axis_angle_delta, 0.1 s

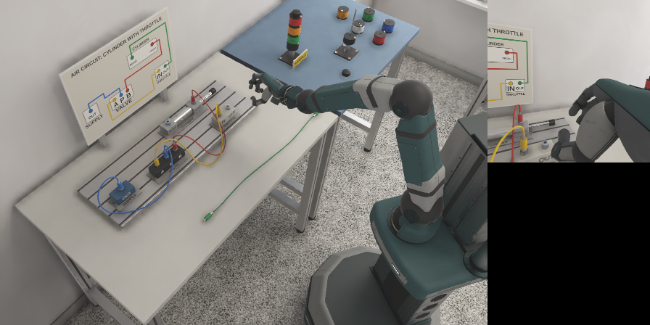R 392 -554 1022, 65 -34 -68, -13 -93 34, 15, tips 17 26 106, 17 68 107, 6 44 74. Base. Camera 748 518 2095, -18 -59 -79, -96 29 0

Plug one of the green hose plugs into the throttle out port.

position: -4.8 0.1 -1.4; rotation: -0.02 0.99 0.13 13.6; gripper: 1.5; thumb: 0.0 0.0 0.0; index: 0.0 0.0 0.0; middle: 0.0 0.0 0.0
base: 0.0 0.0 0.0
